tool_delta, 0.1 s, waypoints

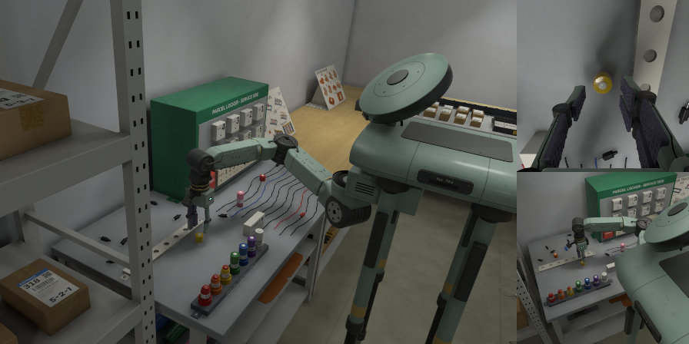R -143 794 1186, 0 100 0, -88 0 48, 45. Base. Camera 857, 3 43 90, 100 -8 0

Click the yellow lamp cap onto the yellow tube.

R501499521500500499500 B500500500
